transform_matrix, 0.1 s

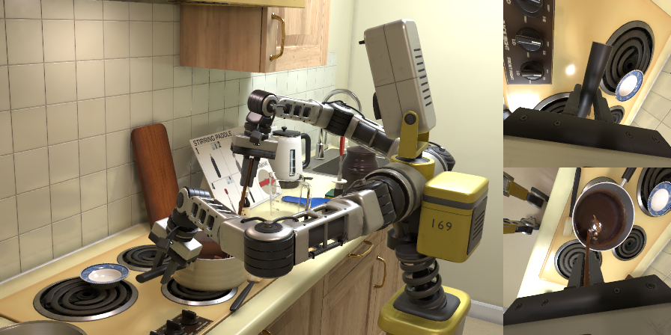R 435 104 254, 11 12 -99, 71 69 16, 9. L 465 401 93, 41 4 -91, 91 3 42, 23. Base. Camera -375 1341 673, 52 -81 -25, -83 -55 4
right matrix: -0.695 0.710 0.113 0.435 0.719 0.685 0.117 0.104 0.005 0.162 -0.987 0.254; gripper: 0.009
left matrix: -0.040 0.909 0.414 0.465 0.999 0.027 0.039 0.401 0.024 0.416 -0.909 0.093; gripper: 0.023
base: 0.000 0.000 0.000

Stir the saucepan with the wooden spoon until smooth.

right matrix: -0.699 0.710 0.091 0.420 0.715 0.687 0.131 0.117 0.030 0.157 -0.987 0.265; gripper: 0.000
left matrix: -0.048 0.908 0.416 0.466 0.999 0.034 0.041 0.401 0.023 0.417 -0.909 0.092; gripper: 0.017
